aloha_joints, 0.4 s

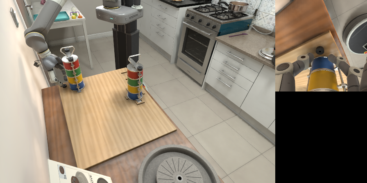R joints -18 65 -18 70 19 69 115, 690 148 64, -14 23 -96, -85 -52 0, 36, tips 0 -31 176, 30 122 159, 0 29 178, -30 122 159. Torso joints 855. Base. Camera 1111 1019 701, -62 -45 -64, -59 80 1
[-0.310, 1.141, -0.321, 1.229, 0.327, 1.198, 2.006, 0.24, 0.000, -0.031, 0.176, 0.030, 0.122, 0.159, 0.000, 0.029, 0.178, -0.030, 0.122, 0.159, 0.855, 0.000, 0.000, 0.000]

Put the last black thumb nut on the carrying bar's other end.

[-0.306, 1.150, -0.316, 1.217, 0.328, 1.202, 2.003, 0.24, 0.000, -0.031, 0.176, 0.030, 0.126, 0.156, 0.000, 0.029, 0.178, -0.030, 0.125, 0.157, 0.855, 0.000, 0.000, 0.000]
